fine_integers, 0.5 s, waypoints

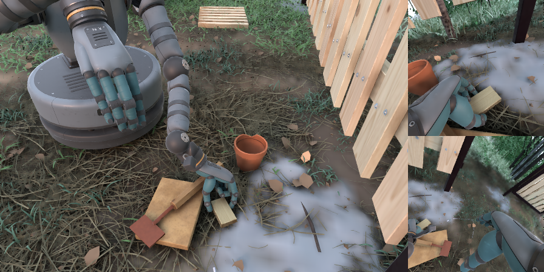R 542 -70 400, 0 0 -100, 100 0 0, 96, tips 15 -12 123, 21 106 124, 4 106 125, -13 107 122, -28 104 102. L 594 125 18, 39 -16 -91, -39 -92 -1, 32, tips 15 -12 125, 15 -73 126, 7 -43 74, -10 -40 66, -21 -39 60. Camera 975 -186 682, -64 42 -64, 55 84 0
54241,-7039,40001,-22196,-22220,33,9600,1492,-1201,12307,2112,10563,12425,394,10632,12533,-1256,10667,12163,-2816,10435,10224,59436,12493,1849,29305,-5937,6535,3153,1461,-1162,12466,1495,-7299,12551,662,-4331,7420,-1004,-3985,6609,-2127,-3935,5982

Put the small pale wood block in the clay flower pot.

54242,-7066,39996,-22202,-22226,24,9600,1492,-1200,12307,2113,10562,12425,393,10631,12533,-1256,10666,12164,-2816,10434,10224,59447,12491,1857,29305,-5937,6538,1254,1654,-3245,12175,1777,-5281,12071,665,-4331,7120,-1004,-3985,6309,-2127,-3935,5782
